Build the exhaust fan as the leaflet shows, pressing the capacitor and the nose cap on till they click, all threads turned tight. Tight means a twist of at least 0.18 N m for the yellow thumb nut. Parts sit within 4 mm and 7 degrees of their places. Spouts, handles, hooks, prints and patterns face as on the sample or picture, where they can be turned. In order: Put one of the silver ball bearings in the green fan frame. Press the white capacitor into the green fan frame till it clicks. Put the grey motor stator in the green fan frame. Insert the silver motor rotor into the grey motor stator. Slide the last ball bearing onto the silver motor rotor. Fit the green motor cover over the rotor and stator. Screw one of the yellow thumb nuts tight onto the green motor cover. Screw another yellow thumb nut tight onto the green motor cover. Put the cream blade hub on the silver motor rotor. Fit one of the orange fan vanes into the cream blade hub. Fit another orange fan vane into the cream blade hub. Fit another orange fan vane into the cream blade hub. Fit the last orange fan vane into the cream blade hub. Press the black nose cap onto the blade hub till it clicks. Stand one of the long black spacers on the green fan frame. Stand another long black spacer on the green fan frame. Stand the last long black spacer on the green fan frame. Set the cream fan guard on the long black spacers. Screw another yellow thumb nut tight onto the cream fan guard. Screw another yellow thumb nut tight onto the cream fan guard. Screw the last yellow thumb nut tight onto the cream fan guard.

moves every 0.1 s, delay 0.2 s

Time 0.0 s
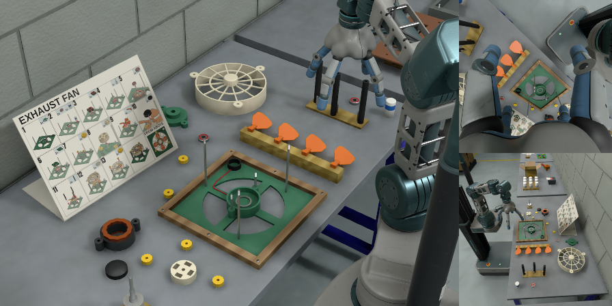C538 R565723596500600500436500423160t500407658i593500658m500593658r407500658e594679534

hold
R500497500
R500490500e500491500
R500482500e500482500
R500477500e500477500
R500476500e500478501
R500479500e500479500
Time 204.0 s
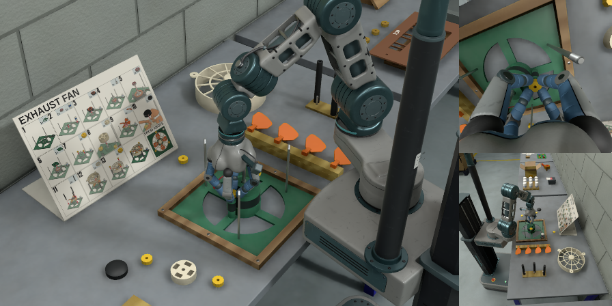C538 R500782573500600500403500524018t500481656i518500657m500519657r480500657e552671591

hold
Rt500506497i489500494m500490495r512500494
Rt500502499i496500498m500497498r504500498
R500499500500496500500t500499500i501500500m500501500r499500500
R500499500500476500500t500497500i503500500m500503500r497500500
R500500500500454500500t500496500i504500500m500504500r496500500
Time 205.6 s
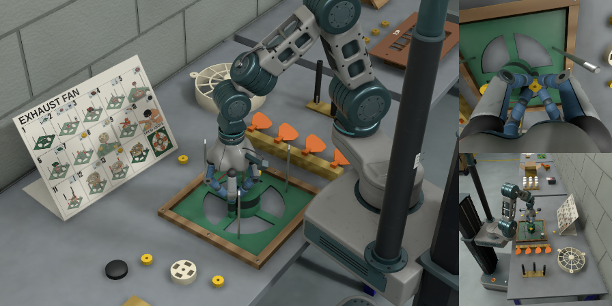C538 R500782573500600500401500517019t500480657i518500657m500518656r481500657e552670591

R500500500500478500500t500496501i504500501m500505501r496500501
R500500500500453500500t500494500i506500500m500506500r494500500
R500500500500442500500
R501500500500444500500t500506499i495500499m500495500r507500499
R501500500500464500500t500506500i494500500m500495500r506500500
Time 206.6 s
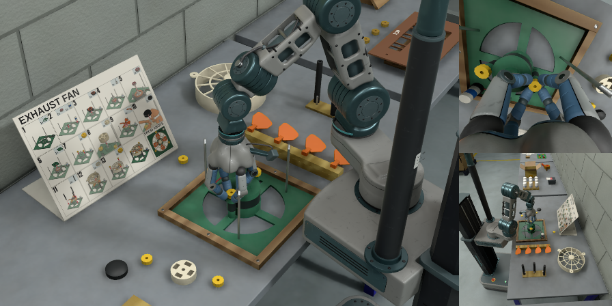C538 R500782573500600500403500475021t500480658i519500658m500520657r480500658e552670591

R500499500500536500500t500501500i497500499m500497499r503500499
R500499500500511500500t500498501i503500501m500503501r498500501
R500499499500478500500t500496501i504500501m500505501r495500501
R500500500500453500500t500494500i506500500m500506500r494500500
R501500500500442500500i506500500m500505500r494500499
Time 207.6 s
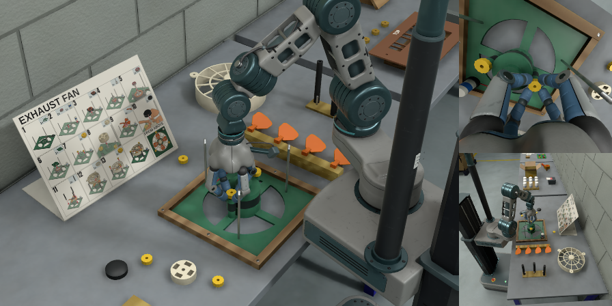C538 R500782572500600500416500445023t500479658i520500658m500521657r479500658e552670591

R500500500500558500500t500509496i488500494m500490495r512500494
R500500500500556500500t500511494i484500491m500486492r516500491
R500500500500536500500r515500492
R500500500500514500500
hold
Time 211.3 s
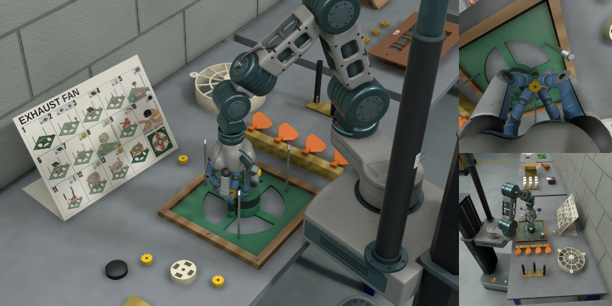C538 R500782573500600500402500519023t500479658i520500658m500521657r478500658e551670591

R500500500500459500500i495500500m500495500r506500499
R500500500500484500500t500506500i494500500
R500500500500516500500t500502500i498500500
R500500500500543500500t500504497i494500497m500495497r506500497e501503501
R500500500500557500500t500508496i488500494m500489495r512500495
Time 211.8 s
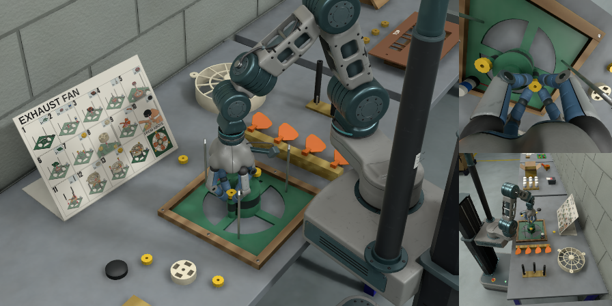C538 R500782573500600500415500447021t500480658i520500658m500520658r479500658e551670591

R500500500500559500500t500511494i484500491m500485492r516500492
R500499500500541500500i485500492m500486493
R500499499500517500500
Rt500507497i490500495m500491496r510500495
Ri489500495m500490496r512500495
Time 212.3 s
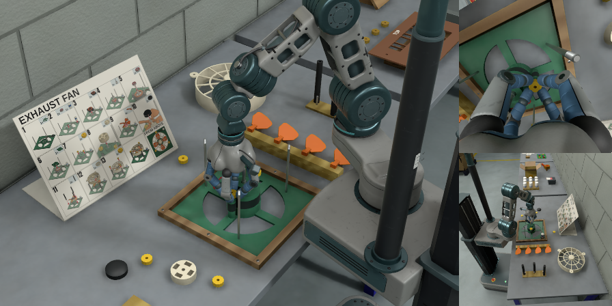C538 R500782573500600500403500526018t500481657i518500657m500519657r481500657e552671591

Ri490500495m500491496r511500495
R500499500t500503499i496500498m500496498r505500498
Rt500499500i501500500m500501500r499500500
R500499500500481500500t500497500i503500500m500503500r497500500
R500500500500457500500t500496500i504500500m500504500r496500500
R500500500500443500500
R500500500500442500500t500504500i497500500m500497500r504500500
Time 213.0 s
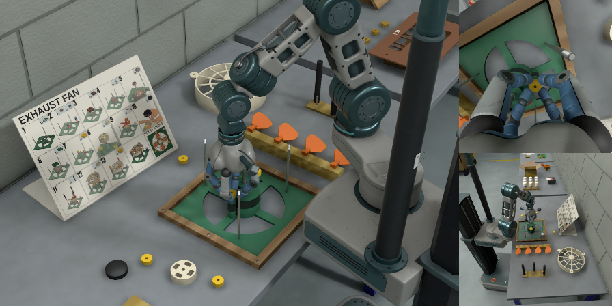C538 R500782573500600500402500519022t500479657i520500657m500520657r479500657e552670591

R500500500500460500500i495500500
Rt500505500
R500500500500516500500t500501500i499500500r501500500
R500500500500543500500t500505498i494500497m500496498r506500497
R500500500500557500500t500508496i489500494m500490495r512500494
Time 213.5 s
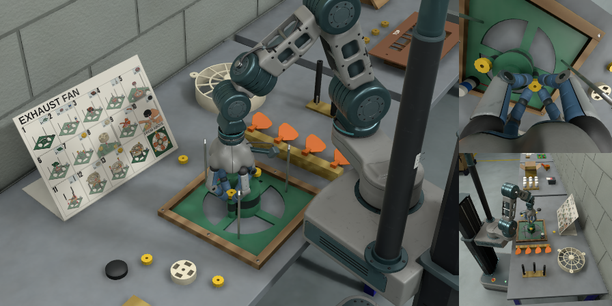C538 R500782573500600500415500448021t500480658i519500658m500520657r479500658e552670591

R500500500500559500500t500509495i487500493m500488494r513500493
R500500500500541500500t500503499i495500498m500495498r505500498
Rt500498501i502500501m500501501r499500501
R500500500500484500500t500496501i504500501m500504501r496500501
R500500500500457500500t500495500i506500500m500505500r495500500
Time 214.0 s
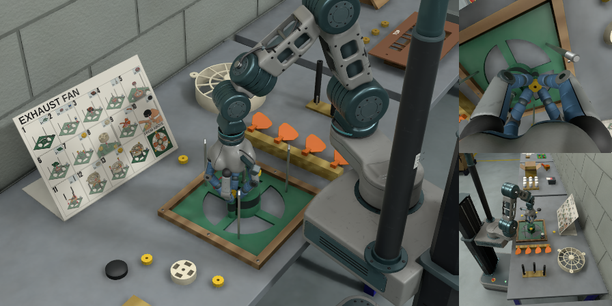C538 R500782573500600500403500526020t500480658i519500657m500519657r480500657e551670591

R500500500500443500500t500495500i506500500m500506500r495500500
R500500500500442500500t500505499i495500499m500496499r506500499
R500500500500460500500i494500500m500495500r506500499
Rt500507499r507500499
R500500500500516500500t500501500i499500500m500495501r501500500e502504502
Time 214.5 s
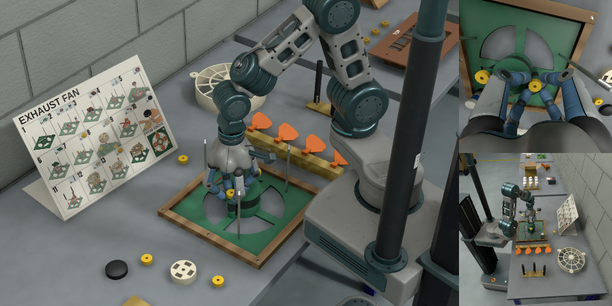C538 R500782573500600500409500458030t500475658i524500658m500524658r475500658e551670591

R500500500500543500500t500504498i494500497m500496498r506500498
R500500500500557500500t500509496i488500494m500491495r512500495
R500500499500558500500t500512494i483500491m500485491r517500491
R500500500500541500500t500510495i486500493
Rm500487493
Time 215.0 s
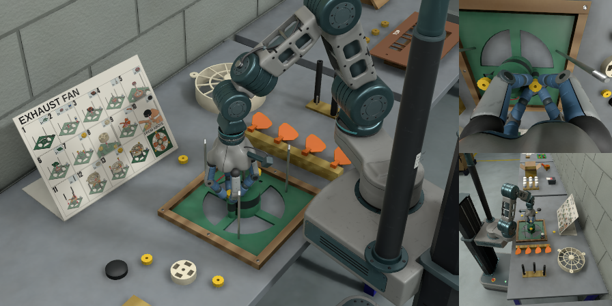C538 R500782573500600500400500493020t500480657i519500657m500519658r480500658e552671591

R500499500500504500500r515500492
hold
hold
R500499500500501500500t500508496i488500494m500489494r513500494
Rt500503499i495500498m500495498r505500498
Rt500499500i501500500m500501500r499500500
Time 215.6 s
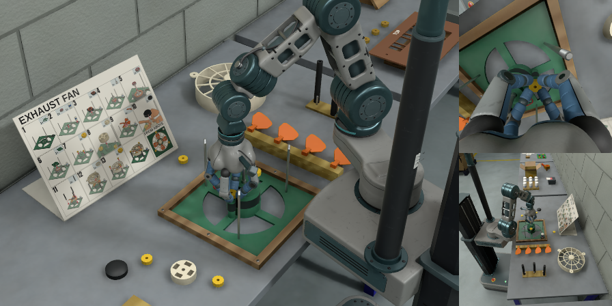C538 R500782573500600500404500528018t500481657i518500657m500518657r481500657e552671591

R500499500500497500500t500497500i503500500m500503500r497500500
R500500500500476500500t500495500i505500500m500504500r496500500
R500500500500454500500m500504500
R500500500500444500500r497500500
R500500500500446500500t500505500i496500500m500496500r505500500
R500500500500465500500t500505500m500496500
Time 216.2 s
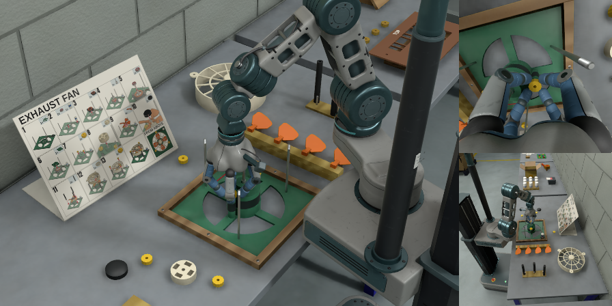C538 R500782573500600500400500495028t500476657i523500657m500523657r477500658e552671591

Rt500505500m500496500
R500500499500498500500t500500499i495500500m500496500r506500500
R500500499500504500500t500499500i501500500m500496500r500500499
R500500500500524500500t500502499i499500499m500499499r503500498
R500500500500545500500t500510496i488500494m500490494r514500493
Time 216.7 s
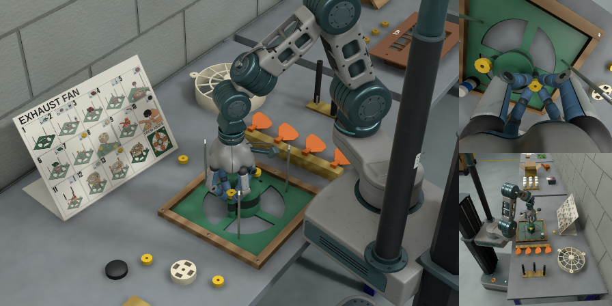C538 R500782573500600500416500446021t500479658i520500658m500520657r480500658e552670591

R500500500500555500500t500517492i477500487m500479488r525500486
R501500500500553500500t500521489i470500482m500472483r532500481
R501500499500534500500i472500483
R500500500500514500500t500516492i476500486m500475486r527500484
Rt500518490i473500483m500473483r530500481
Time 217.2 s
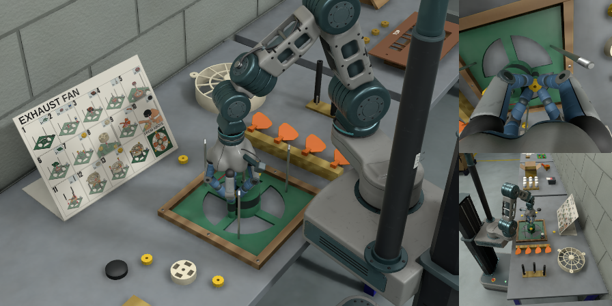C538 R500782573500600500401500515017t500482656i518500656m500518656r481500657e552670591

hold
hold
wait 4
R500500500499502500500t500509496i486500493m500486493r516500492
R500500500499504500500t500501500i501500500m500501500r501500500
R500501500500503500500t500498500i502500500m500502500r498500500
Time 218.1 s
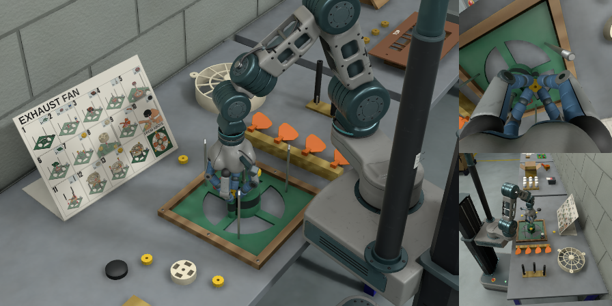C538 R500782573500600501404500526017t500482656i518500656m500518656r482500657e551670591

R500501499500497500500t500496500i504500500m500504500r496500500
R500501499500475500500t500496499r496500499
R500500500500454500500
R500500500500444500500t500499500i502500500r497500500
R500500500500446500500t500502501i497500500m500497500r504500500
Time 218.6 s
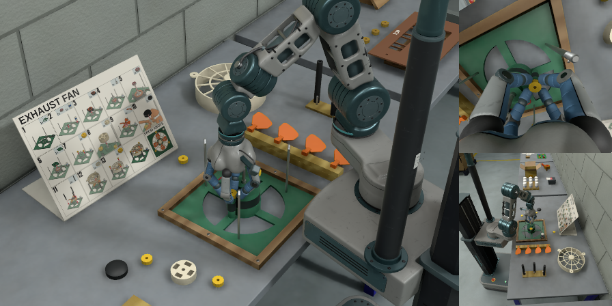C538 R500783572500600500400500505026t500477656i522500657m500522657r477500657e551670591

R500500500500465500500i496500501m500497501
Rt500503501m500497501
Rt500504500i496500500m500496500r502500500
R500500500500504500500t500505500i499500500m500495500r499500500
R500500500500524500500t500504498i493500497m500493497r507500497
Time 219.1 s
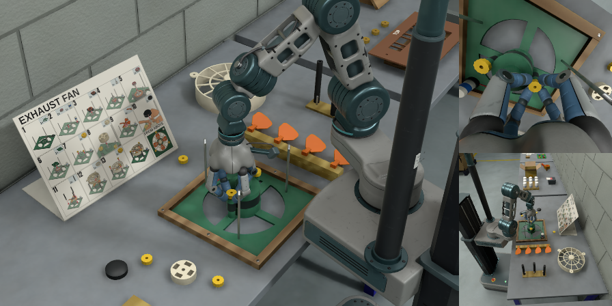C538 R500783573500600500416500446022t500479657i520500658m500520657r479500658e551670591

R499500500500545500500t500514492i477500487m500478487r523500487
R499500500500555500500t500522486i466500477m500467477r535500478e501502501
R500500500500554500500t500525485i463500474m500464474r538500474
R500499501500535500500t500525484i463500473m500463473r539500473
hold
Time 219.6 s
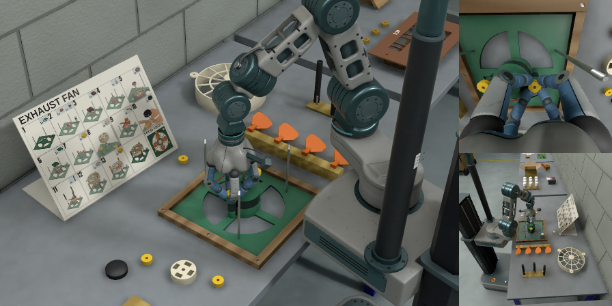C538 R500783572500600500400500496018t500481657i517500657m500518657r480500657e551670591

R501499500500503500500
Rm500463472
hold
Rt500519489i471500481m500470480r530500481
Rt500507497i489500495m500489495r511500495
Rt500499500i501500500m500501500r499500500
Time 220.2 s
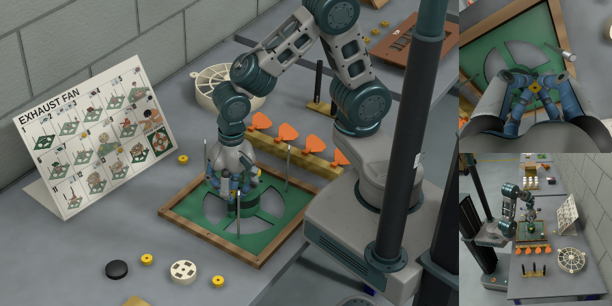C538 R500783572500600500403500526018t500481656i517500657m500518657r480500657e551671591

Rt500497500i503500500m500503500r497500500
R500500500t500495500i505500500m500505500r495500500
Rt500494500i507500499m500507499r495500499
R500500500500500500500t500496501i506500500r495500500
R500498500m500503500r495500501
R500490499r495500501
R498479497t500493500i507500500m500506500r488500501
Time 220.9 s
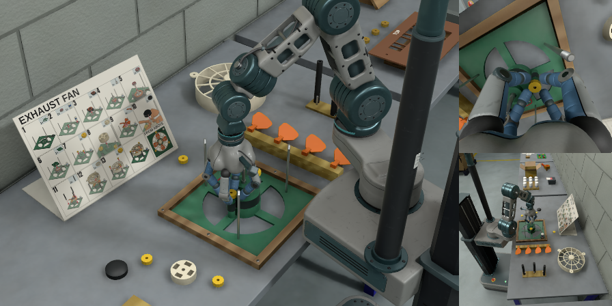C538 R500783572500600500404500527032t500474657i525500657m500526657r476500656e551671591

R494467490t500482500i518500500m500517500r478500500
R490459482t500484500r484500500
R487456478r492500500
R486458477
R484470474
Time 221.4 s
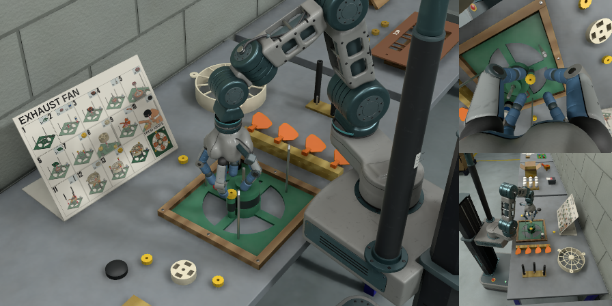C538 R497770568500600500404500527060t500459658i539500657m500539657r457500657e556668592

R482485470
R481506468
R482523468
R482534469
R482538469
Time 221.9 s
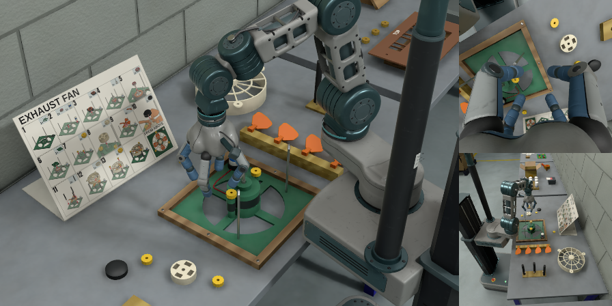C538 R489758554500600500404500527068t500457658i544500657m500543657r456500657e549669586

R482539469
R482540469
R482540469e471522473
R483539471e473524474
R486533476e478522478
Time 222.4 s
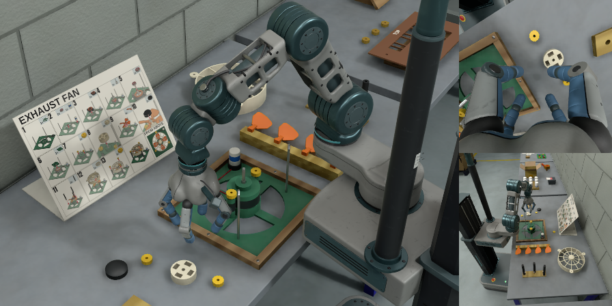C538 R479777537501600500404501527068t500457658i544500657m500543657r456500657e531676571

R489526482
R495514491
hold
R500500501
hold
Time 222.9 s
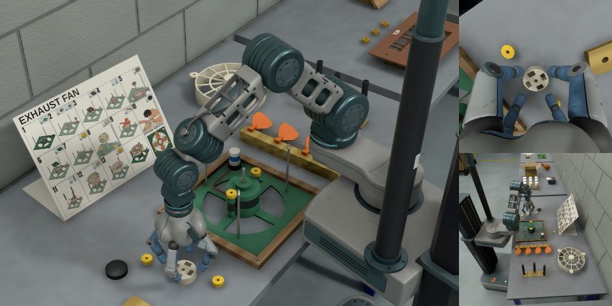C538 R473793526501600500404500527068t500457658i544500657m500543657r456500657e521686561

hold
hold
R501507500
R500514499
R500515499
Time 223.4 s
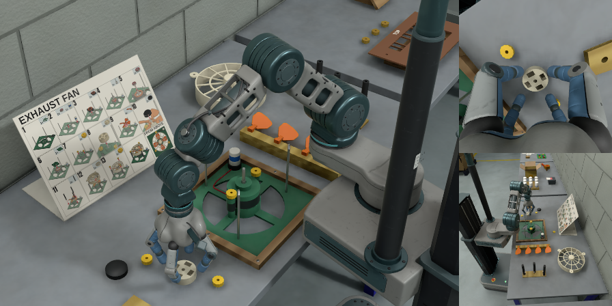C538 R473793526500600500404500527068t500457658i544500657m500543657r456500657e521686561

R500511500
R501506501
hold
R500500500
hold
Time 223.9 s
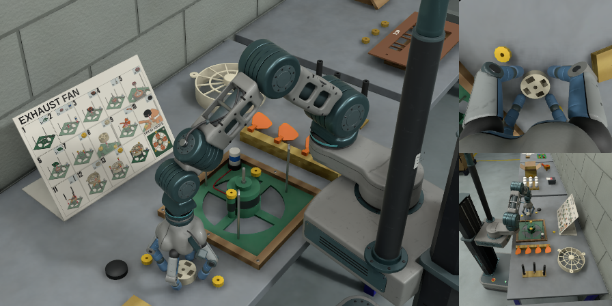C538 R473799526500600500404500527068t500457658i544500657m500543657r456500657e519689559

Rt500506500i495500500m500494500r506500500
Rt500512500i488500500m500488500r512500500
hold
Rt500504499i495500499m500495499r506500499
Rt500511495i484500494m500482493r518500493
Rt500520491i470500486m500468485r531500485
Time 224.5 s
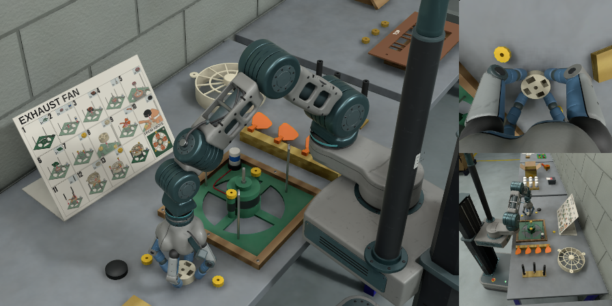C538 R473799526500600500404500527053t500465658i536500658m500537658r464500658e519689559

Rt500523489i465500482m500464481r535500481
hold
Rr534500482
hold
hold
R503488505
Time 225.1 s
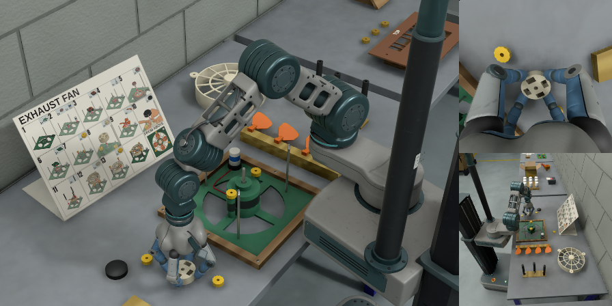C538 R473799526500600500404500527049t500467656i534500657m500535657r466500657e519689559

R506475511
R512465519
R516462525
R517460528
R518459529
